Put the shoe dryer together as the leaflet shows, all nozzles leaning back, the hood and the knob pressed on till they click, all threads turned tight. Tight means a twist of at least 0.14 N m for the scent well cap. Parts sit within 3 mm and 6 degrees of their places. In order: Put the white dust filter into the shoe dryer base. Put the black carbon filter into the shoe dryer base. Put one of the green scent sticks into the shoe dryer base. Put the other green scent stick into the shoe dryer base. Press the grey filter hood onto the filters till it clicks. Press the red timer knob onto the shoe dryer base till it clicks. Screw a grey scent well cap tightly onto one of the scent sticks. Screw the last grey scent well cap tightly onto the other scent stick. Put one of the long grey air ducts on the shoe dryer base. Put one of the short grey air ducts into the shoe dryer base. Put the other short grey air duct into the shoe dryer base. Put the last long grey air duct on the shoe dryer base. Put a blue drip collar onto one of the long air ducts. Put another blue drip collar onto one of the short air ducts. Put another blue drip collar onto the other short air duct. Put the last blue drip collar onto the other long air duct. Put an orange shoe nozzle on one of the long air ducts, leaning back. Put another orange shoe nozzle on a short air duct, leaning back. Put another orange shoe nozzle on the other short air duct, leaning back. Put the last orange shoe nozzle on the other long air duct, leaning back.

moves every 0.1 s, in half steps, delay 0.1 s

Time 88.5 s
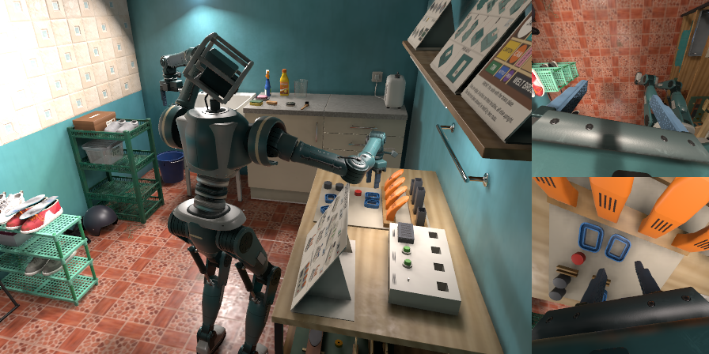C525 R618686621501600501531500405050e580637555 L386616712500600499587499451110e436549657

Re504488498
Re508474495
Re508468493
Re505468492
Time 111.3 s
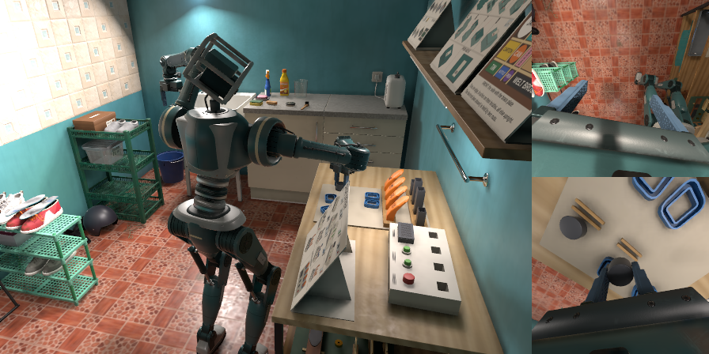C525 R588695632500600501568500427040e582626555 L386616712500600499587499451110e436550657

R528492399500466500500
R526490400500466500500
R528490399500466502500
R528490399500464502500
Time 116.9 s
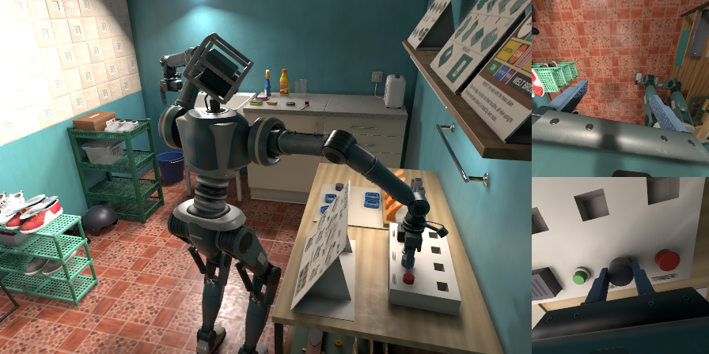C525 R617696498501600499464499407040e556598511 L386616712500600499587499451110e436549657

R500500500502578500500
R500500500502550500500
R500500500502538500500
R500500500502536500500
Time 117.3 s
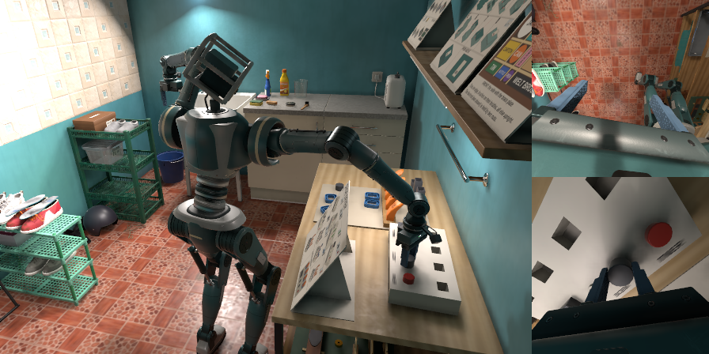C525 R617696498501600499421500438040e559596513 L386616712500600499587499451110e436549657

R500500500502534500500e500502498
R502500500502540500500
R502500500502566500500
R502500500502592500500
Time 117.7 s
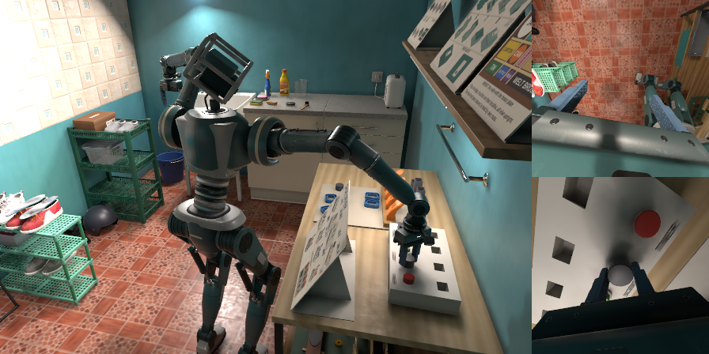C525 R617697498500600499406500466040e560595514 L385616712500600499587499451110e436549657

R502498500502604500500
R502498500502606498500
R502498500502608498500e509492513
R502498500502602500500
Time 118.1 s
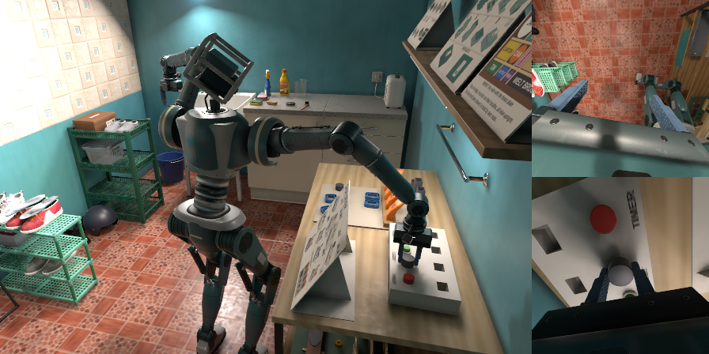C525 R617697498500600500415500552040e563593519 L386616712500600499587499451110e436549657

R502498500502576500500
R502498498500550500500
R504498500500538500500
R504498500502536500500
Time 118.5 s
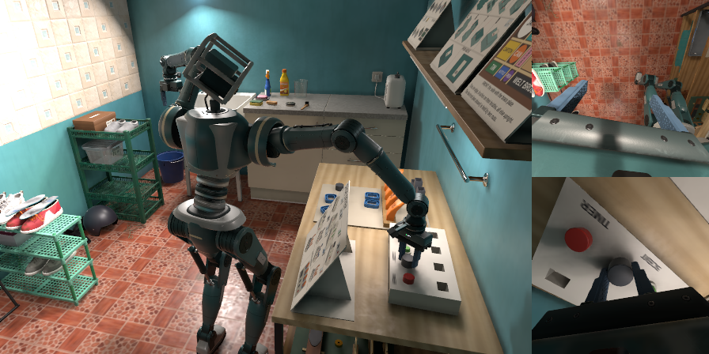C525 R617697498500600500446500584040e565592521 L385616712500600499587499451110e436549657

R504498498502536500500
R504498498500540500500e500500500
R504498500500564500500
R504498500502590500500
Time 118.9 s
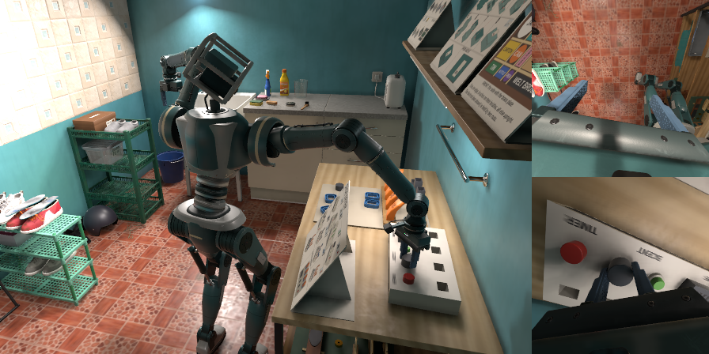C525 R617697498500600500472500596040e565592522 L385616712500600499587499451110e436549657

R504496500502600500500
R506496500502596500500e523496536
R506496500502572498500e532498550
R506494500500548498500e532502554
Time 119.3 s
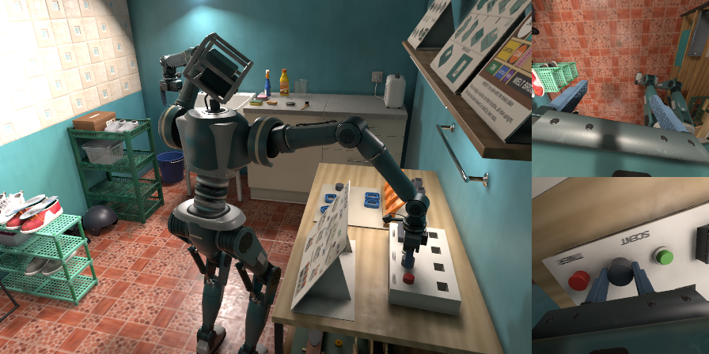C525 R617697498500600500546500589040e571592530 L386616712500600499587499451110e436549657

R506496500500526498500
R506496500500510498500
Re505500508
hold
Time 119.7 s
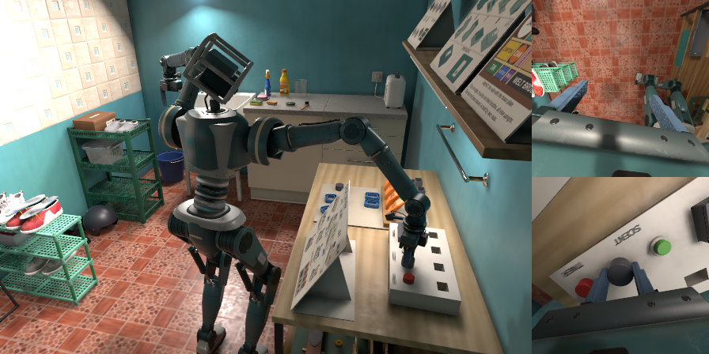C525 R617697498500600500558500582040e573592535 L385616712500600499587499451110e436549657

hold
R500500500500500500500
hold
hold
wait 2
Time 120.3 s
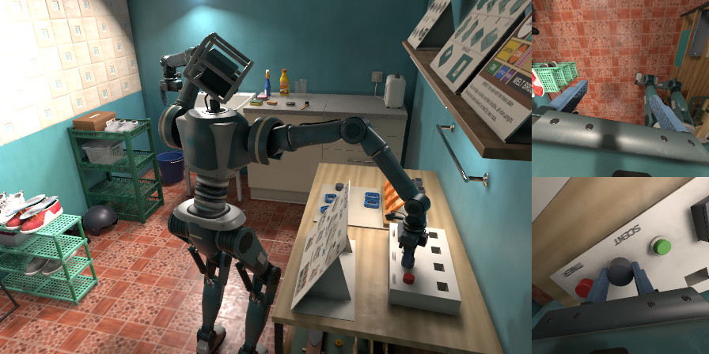C525 R616697498500600500558500582040e574592535 L386616712500600499587499451110e436549657

R504498500500498500510
R506496500500494498500
R504496500500476498500
R500500500500452500500
R500500500500424500500
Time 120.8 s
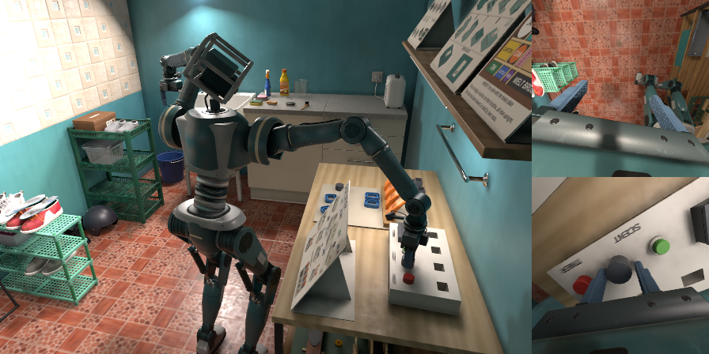C525 R617697498501600500546500589050e573592534 L386616712500600499587499451110e436549657

R498500500500404500500
R498500500498396500500
R500500500498396500500
R500500500498394500500
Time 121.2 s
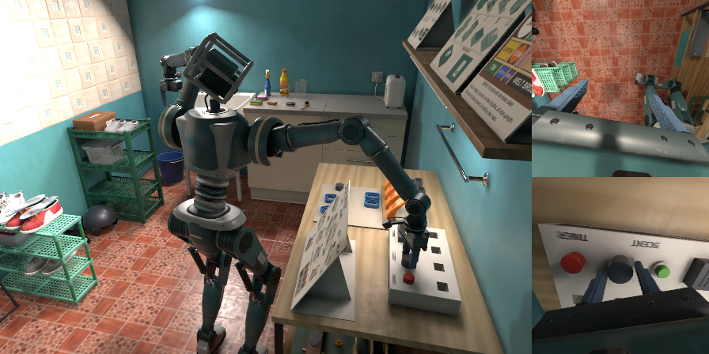C525 R617697498501600500485500599050e572592532 L386616712500600499587499451110e436549657

R500500500500392500500
R498500498500392500500
R498502500498394500500
R500502500498394500500
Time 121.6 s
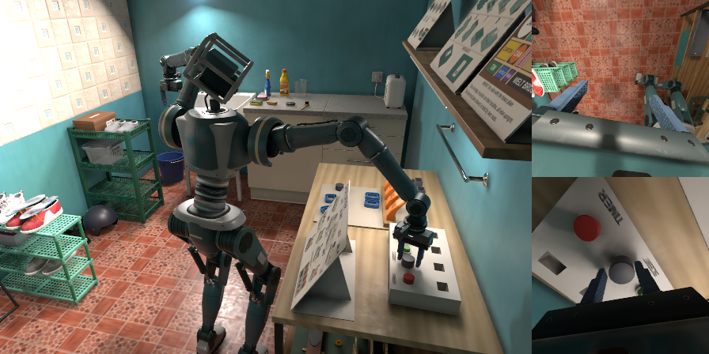C525 R617697497501600500412501548050e569591527 L386616712500600499587499451110e436549657

R500500500500394500500
R500498498500394500500
R500500500500394500500e482502477
R500500500500394500500
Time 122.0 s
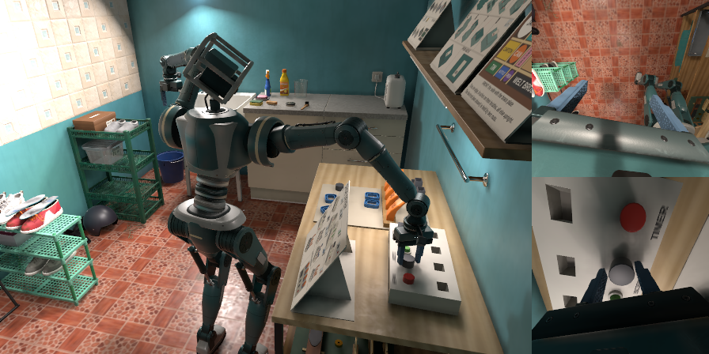C525 R617697498500600500402500478050e567592525 L386616712500600499587499451110e436549657

R498500500500394498500
R498500500500396498500
R500502500500404500500
R502500498498424500500
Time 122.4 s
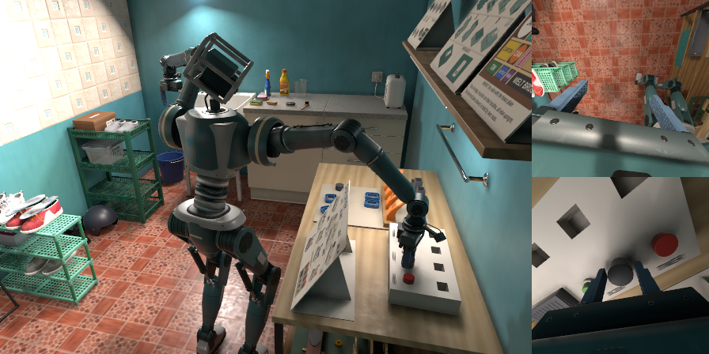C525 R617697498501600500448501414050e564592520 L386616712500600499587499451110e436549657

R500500500498448500500
R498500500500472500500
hold
R500500500
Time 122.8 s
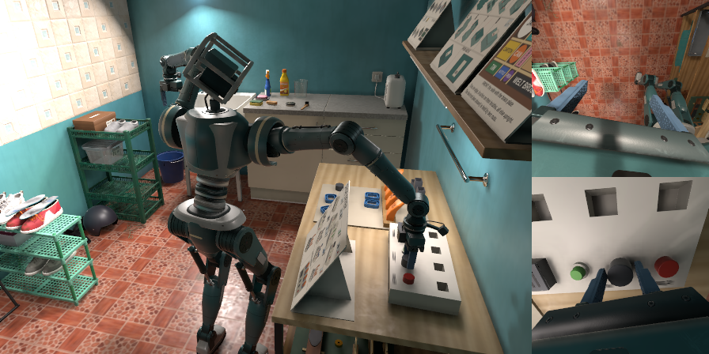C525 R617697497501600500489500401050e563593518 L386616712500600499587499451110e436549657

R502500502500502500460
R500500500500502500460
R500500500500500500460
R500500498500500500460
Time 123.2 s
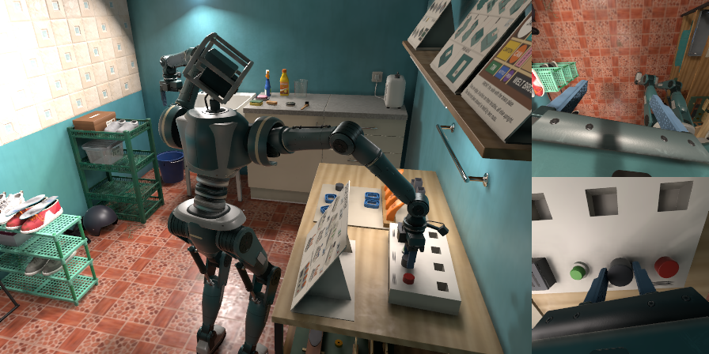C525 R617697498501600500488500401040e563593518 L386616712500600499587499451110e436549657

R500500498500504500500
R500500498500524500500
R500500500500548500500
R500500500500576500500
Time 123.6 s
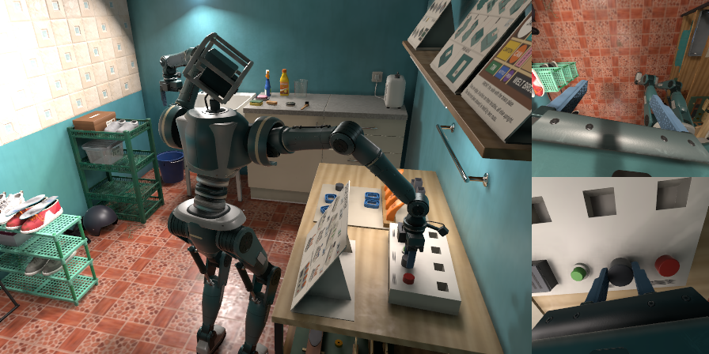C525 R617697498501600500481500402040e563593519 L386616712500600499587499451110e436549657

R500500500500596500500
R500500500500604500500
R502500500502606500500
R502500500502608500500e509498513
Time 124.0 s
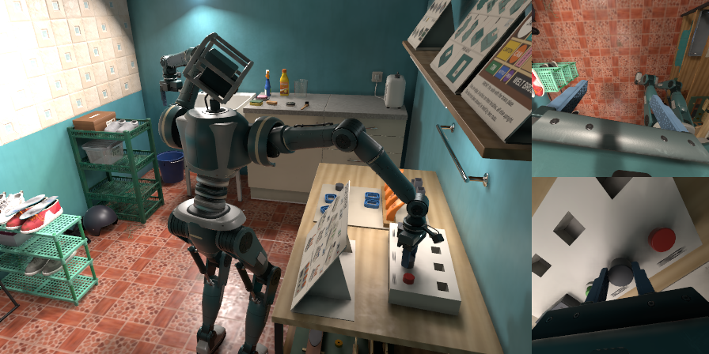C525 R617697497501600500418500443040e566592523 L386616712500600499587499451110e436549657

R502498500500608500500
R504498502500606500500
R504498502502608500500
R504498502502608500500
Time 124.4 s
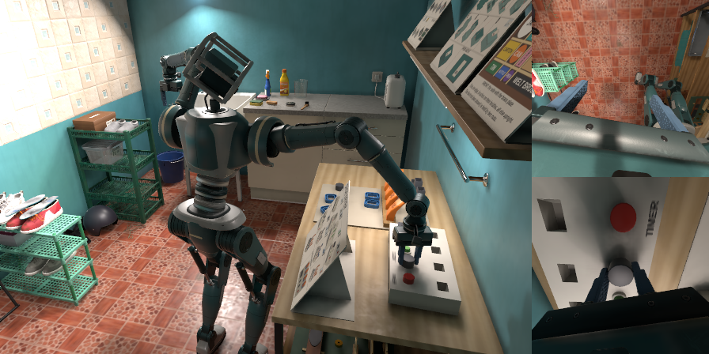C525 R617697497500600499403500523040e569592527 L386616712500600499587499451110e436549657

R506498502500606500500
R506498502502606500500
R506498502502606498500
R508498501502606498500
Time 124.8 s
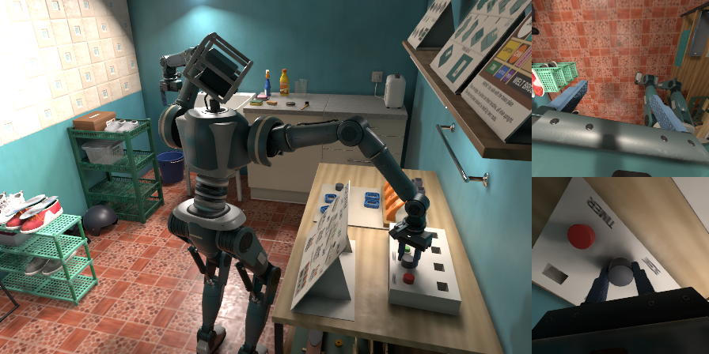C525 R616697497500600499450501587040e571592531 L385616712500600499587499451110e436549657

R508498501502606498500e507504510
R508498501502602498500e507504510
R510498499502596498500e507504511
R510498499502576498500e504504506
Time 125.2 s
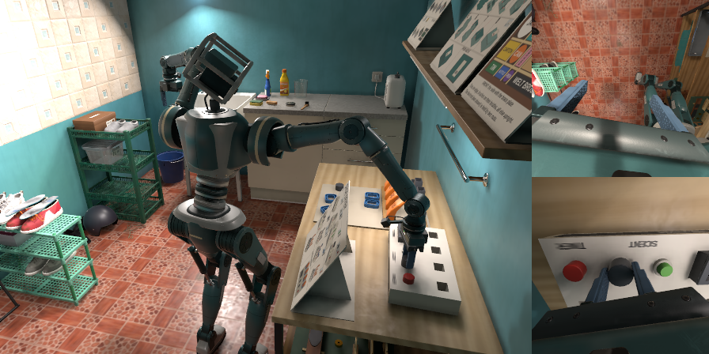C525 R616697498500600499527501596040e573592534 L385616712500600499587499451110e436549657

R510498499502552498500e505504508
R510498499500526498500e505502508
Re502502502
hold
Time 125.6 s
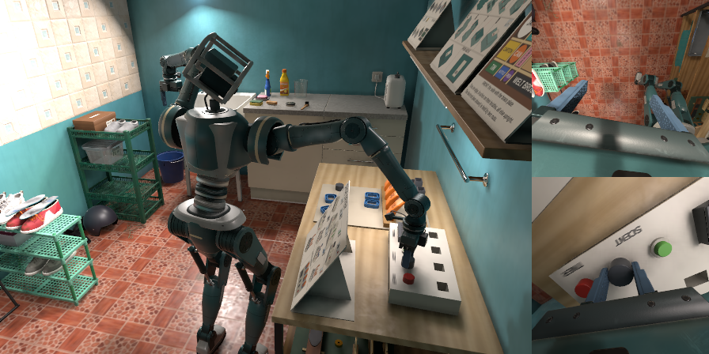C525 R616698498499600500557501582040e574593535 L385616712500600499587499451110e436549657

hold
R502502500500500500500
hold
hold
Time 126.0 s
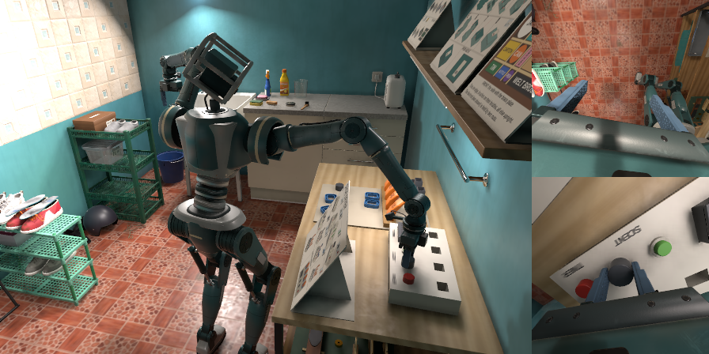C525 R616698498499600500558501582040e574593536 L385616712500600499587499451110e436549657

hold
R500500500500500500500
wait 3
R500500500500500500510
R504500500500498500509
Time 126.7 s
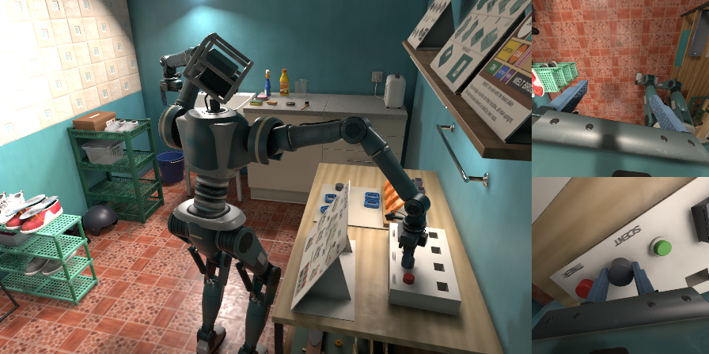C525 R616698498499600500558501581040e574593536 L386616712500600499587499451110e436549657

R506498500500498498500
R506498500500498498500
hold
R500500500500484500500e505502508
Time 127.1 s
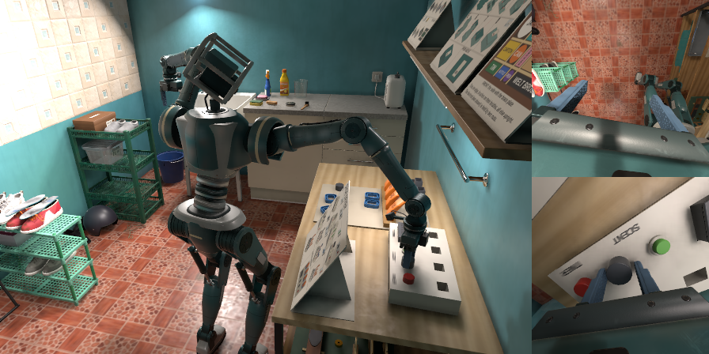C525 R617697498500600499557500582049e574593535 L386616712500600499587499451110e436549657

R500500500500462500500
R500500500500436500500
R500500500500410500500
R500500500500398500500
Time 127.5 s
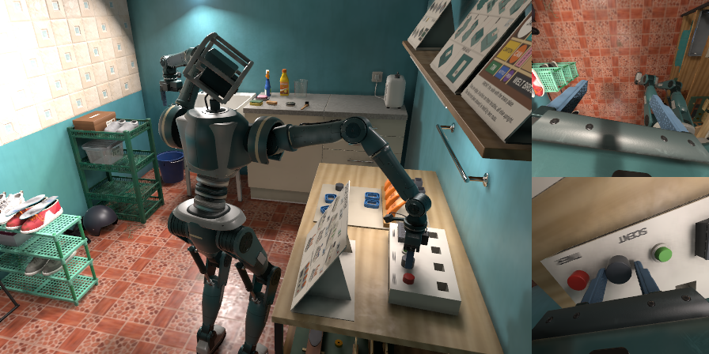C525 R617697498500600500523500597049e574593535 L386616712500600499587499451110e436549657

R500500498500396500500
R500500500500394498500
R498500500498394498500
R498500498498394500500
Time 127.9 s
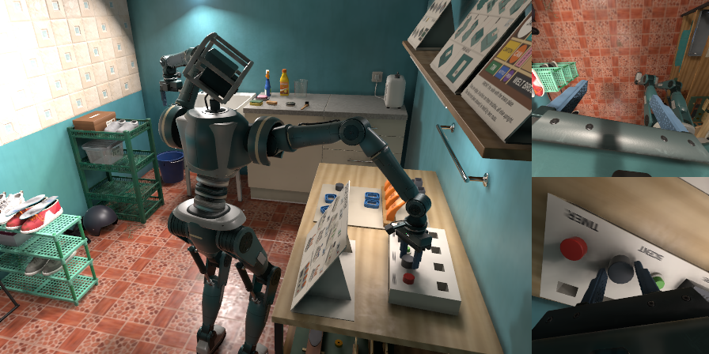C525 R617697498501600500454500589049e572592532 L386616712500600499587499451110e436549657

R500500500498392500500
R500500500500392500500
R498500500500394500500
R498500500498394500500
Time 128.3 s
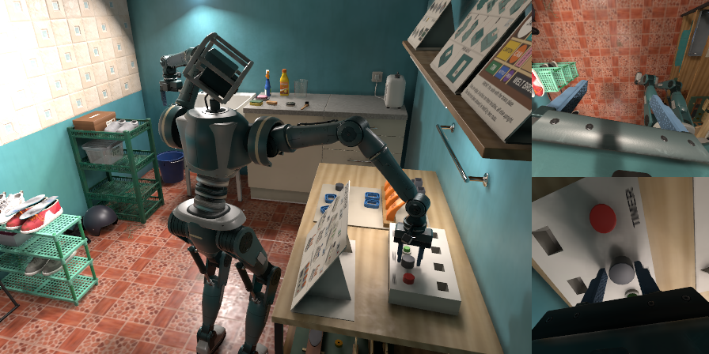C525 R617697498501600500401501517049e569592528 L386616712500600499587499451110e436549657

R500500500498394500500
R500500498500394500500
R500500500500394500500
R500500500500402500500e484504479
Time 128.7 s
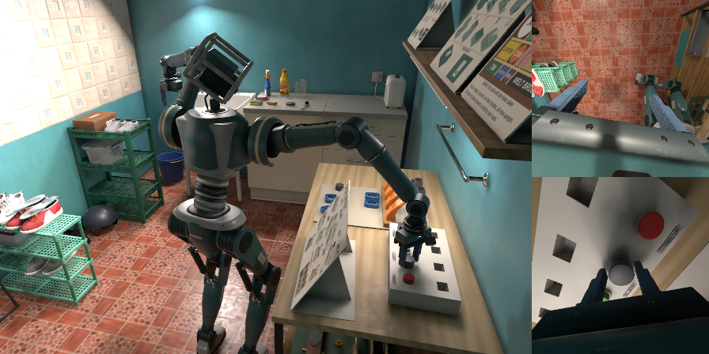C525 R617697497500600500421500439049e567592524 L386616712500600499587499451110e436549657

R500500500500412500500
R500500498500434500500
R500502500500460500500
R500502500500480498500
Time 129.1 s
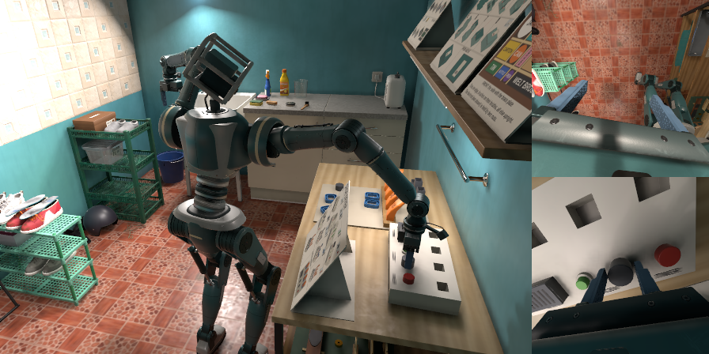C525 R617697497500600500468500405049e565593521 L385616712500600499587499451110e436549657

hold
R500498500500500500500
R500500500500500500460
R500500500500500500460
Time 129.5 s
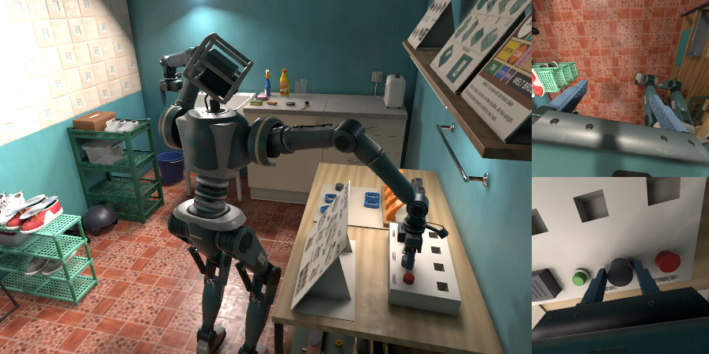C525 R617697498501600500473500404049e565593521 L385616712500600499587499451110e436549657

R500500502500500500460
R500500500500500500490
R500500500500500500490
R500500500500516502490
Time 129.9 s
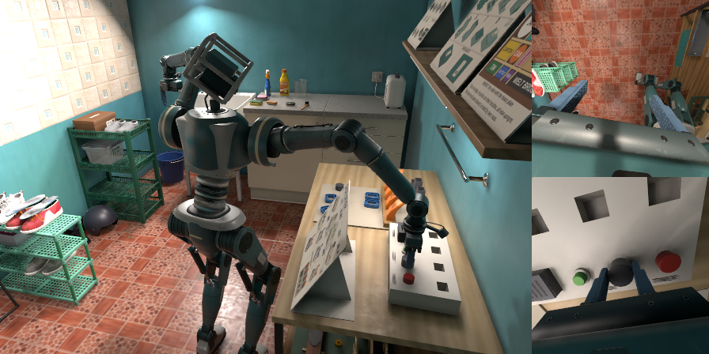C525 R617697498501600500473500404040e565593521 L386616712500600499587499451110e436549657

R500500500500538502500
R500500500500564500500
R500500500500588500500
R500500500500602500500
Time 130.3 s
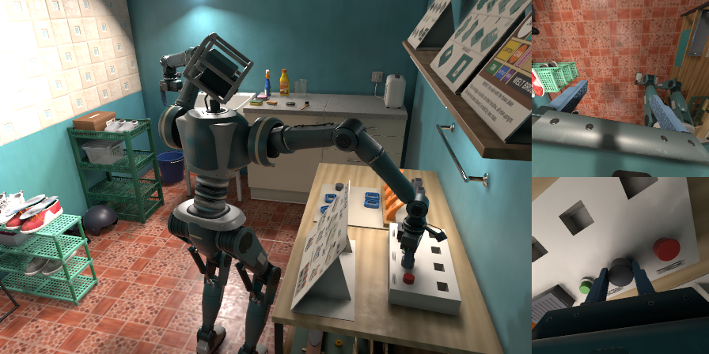C525 R617697497501600500432500427040e566592524 L386616712500600499587499451110e436549657

R500500502500606500500
R502500502502606500500
R502498502502608500500
R504498502502608500500
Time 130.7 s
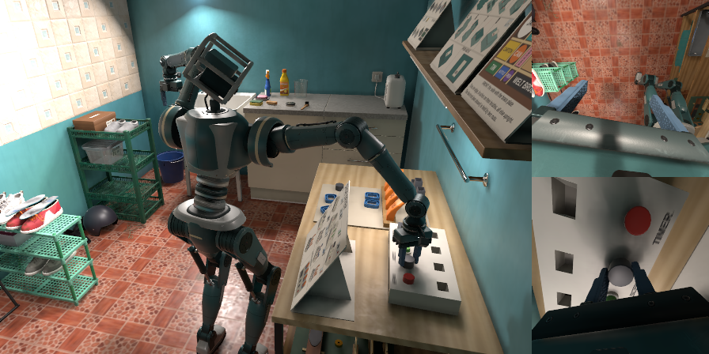C525 R617698497501600499400501499040e569592528 L385616712500600499587499451110e436549657

R504498502502606500500
R506498504502606500500e507502510
R506498504502608500500
R508498503502608498500
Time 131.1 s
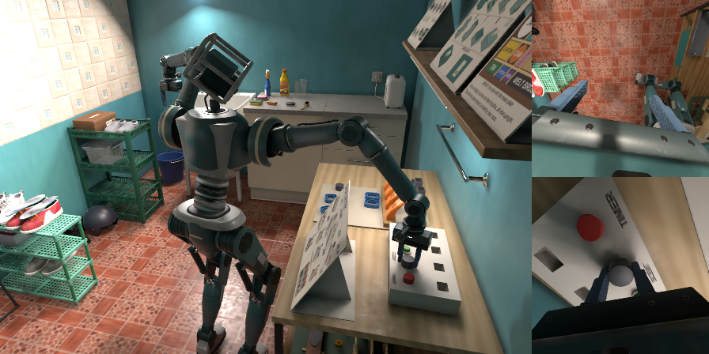C525 R616698497500600499424501565040e571592530 L385616712500600499587499451110e436549657

R508498501502608498500
R508498501502592498500
R510498501502566498500
R510498501502540498500
